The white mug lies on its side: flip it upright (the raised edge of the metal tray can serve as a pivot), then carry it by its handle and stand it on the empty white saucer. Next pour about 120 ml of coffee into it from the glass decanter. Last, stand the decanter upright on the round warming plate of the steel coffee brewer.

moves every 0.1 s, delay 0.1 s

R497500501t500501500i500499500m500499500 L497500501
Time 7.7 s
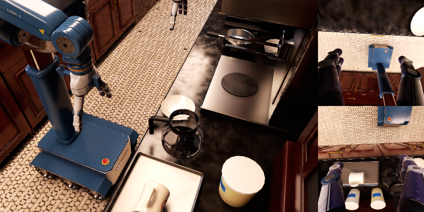C546 R454634376501600500535500594126t500425646i512574647m488574647e376546402 L521634512500600500463500407126t500575645i512426647m488426647e448540541

R496498499500504500500t500512500i500488500m500488500
R498499498501508500500
R500499495501515499500t500511499i500489499m500489499
R503500493502523498500t500507499i500497499m500497499
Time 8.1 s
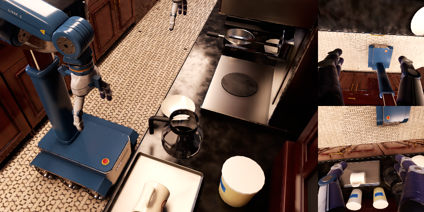C546 R455634376501600500542499591110t500436646i512563647m488563647e376546402 L521634512500600500463500407126t500575645i512426647m488426647e448540541

R507500491503533498500i500496500m500496500
R509501489503541498500t500499502i500496501m500496501
R510501487504546498500t500510502i500487501m500487501
R511501485505550498500t500500501i500498500m500498500
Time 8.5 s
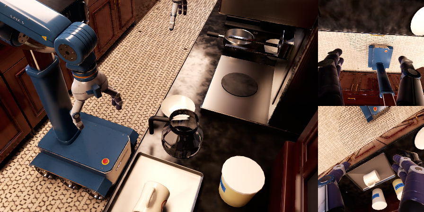C546 R460634371505600503582495557102t500439646i512558647m488558647e380548400 L521634512500600500463500407126t500575645i512426647m488426647e448540541

R511501485505550498500t500513500i500490500m500490500
R511501484505551498500t500497498i500505499m500505499
R511501484506551498500
R510501484507550498500
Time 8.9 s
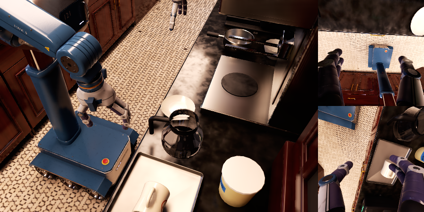C546 R466635365510599505599491486089t500446646i512552647m488552647e385551398 L521634512500600500463500407126t500575645i512426647m488426647e448540541

R510501483507551498500
R510501483508551498500
R509502484508550498500
R509502483509552499500
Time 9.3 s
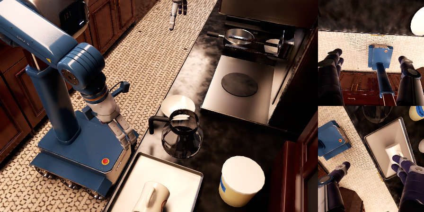C546 R473636357517598507562494422098t500442645i512557646m488557646e390555396 L521634512500600500463500407126t500575645i512426647m488426647e448540541

R508501482510551499500
R508501483510550498500
R508501482510550498500
R507501482511551498500
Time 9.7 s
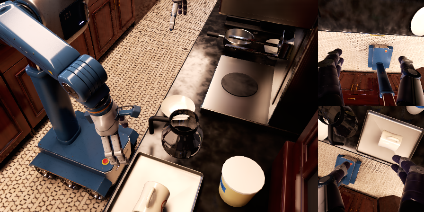C546 R478637349524597506492508401098t500442645i512557646m488557646e394559393 L521634512500600500463500407126t500575645i512426647m488426647e448540541

R507501482512550497500
R506501482512550497500
R506501482513549497500
R505501484513547497500
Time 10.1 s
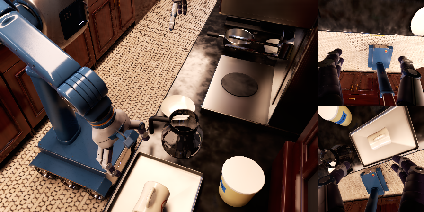C546 R483638341531595504428526435098t500442645i512557646m488557646e399564391 L521634512500600500463500407126t500575645i512426647m488426647e448540541

R503501486512543497500
R502500487511538497500
R501499488510534497500
R500499491509529497500
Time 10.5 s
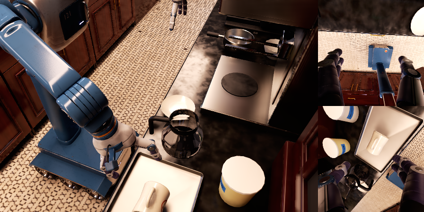C546 R487639334536593501407536493098t500442645i512557646m488557646e402568390 L521634512500600500463500407126t500575645i512426647m488426647e448540541

R498500493508524498500
R497500494506519498500
R497499497504514498500
R495499499503510499500
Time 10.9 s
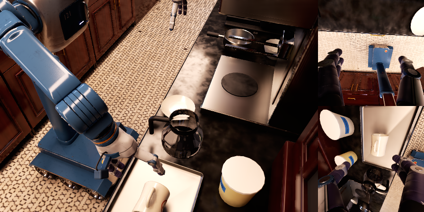C546 R489639330539592499411538526098t500442645i512557646m488557646e404571389 L521634512500600500463500407126t500575645i512426647m488426647e448540541

R494499500501506500500
hold
hold
hold
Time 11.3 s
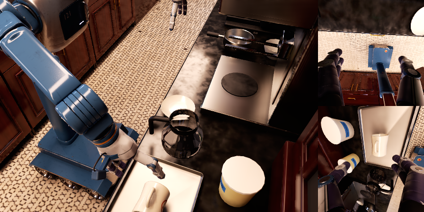C546 R489639330540592498414538533098t500442645i512557646m488557646e404572389 L521634512500600500463500407126t500575645i512426647m488426647e448540541

hold
hold
R493499503
hold
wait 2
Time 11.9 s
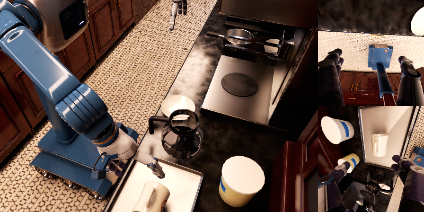C546 R489639330540592498413538533098t500442645i512557646m488557646e404571389 L521634512500600500463500407126t500575645i512426647m488426647e448540541

R493501502 L499501501
R494506502e523530501 L499506501e521521492
R494514502e524539501 L498513501e520529492
R494521502e524544501 L498520501e520535492
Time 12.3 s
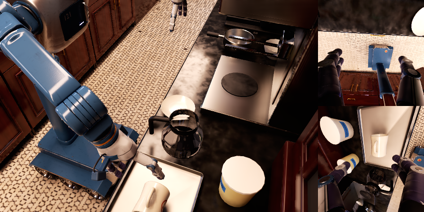C546 R489641330540592498413538533098t500442645i512557646m488557646e404572389 L521637512500600500463500407126t500575645i512426647m488426647e448541541

R494526502e523545500 L498525500e521536491
R494525502e523544500 L498525500e522536491
R494522502e523544501 L498522501e521535492
R494520502e523543501 L498520501e520535492
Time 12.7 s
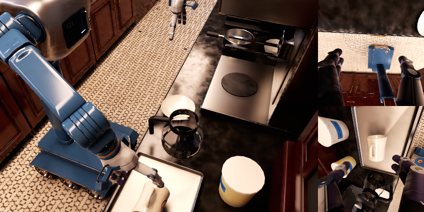C546 R489652330540592498413538533098t500442645i512557646m488557646e404582389 L521647512499600500463500407126t500575645i512426647m488426647e449551541

R494519503e523543501 L498519501e519534492
R494520502e523543501 L498520501e519535492
R495519502e523543501 L498519501e519534493
R495520502e522543501 L498520501e519534493
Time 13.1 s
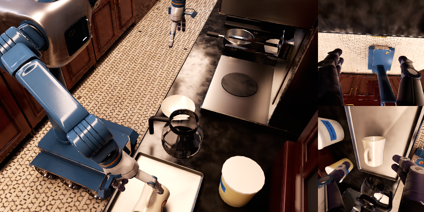C546 R489661330540592498413538533098t500442645i512557646m488557646e404591389 L521656512500600500463500407126t500575645i512426647m488426647e449560541

R495519502e522542501 L499519501e519534492
R494515502e522541501 L498515501e518533493
R494509502e521536501 L498508500e517527493
hold
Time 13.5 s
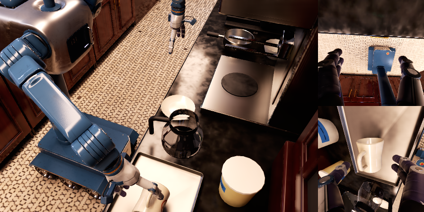C546 R489668330539592498413538533098t500442645i512557646m488557646e405600389 L521664512499600500463500407126t500575645i512426647m488426647e449569541

hold
hold
hold
hold
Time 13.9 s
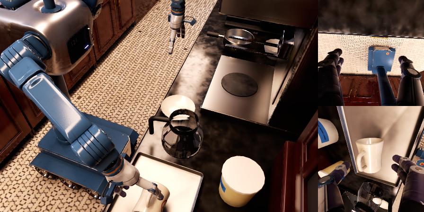C546 R489668330540592498413538533098t500442645i512557646m488557646e404602389 L521664512500600500463500407126t500575645i512426647m488426647e448570541

R497503502
R499508502500501499500
R502515502
R505520501
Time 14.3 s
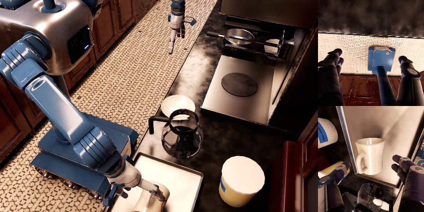C546 R490671330540592498414539533098t500442645i512557646m488557646e405603389 L521664512500600500463500407126t500575645i512426647m488426647e448570541

R505521501
R504520502
R502515503
R500512504
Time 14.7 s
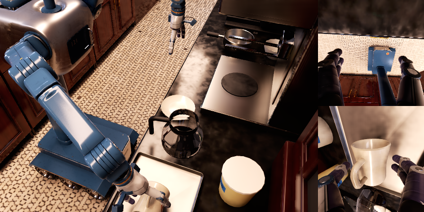C546 R495680329540592498414538533098t500442645i512557646m488557646e411609389 L521664512500600500463500407126t500575645i512426647m488426647e448570541

R498508503
R496504503
R494502503
hold
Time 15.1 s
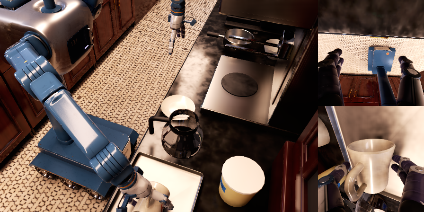C546 R496683329540592498414538533098t500442645i512557646m488557646e413612389 L521664512500600500463500407126t500575645i512426647m488426647e448570541

hold
hold
Rt500508500i500494500m500494500
hold
